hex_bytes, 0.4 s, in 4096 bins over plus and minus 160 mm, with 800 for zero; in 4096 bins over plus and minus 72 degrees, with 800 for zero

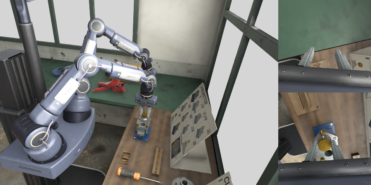R 66 643 874, 0 100 0, 93 0 -38, 32. L 110 599 1145, 28 95 11, 87 -20 -44, 54. Base. Camera 757, 3 50 87, 100 -5 0

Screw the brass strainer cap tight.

8048008008017FB809924800800800800800800831800800800
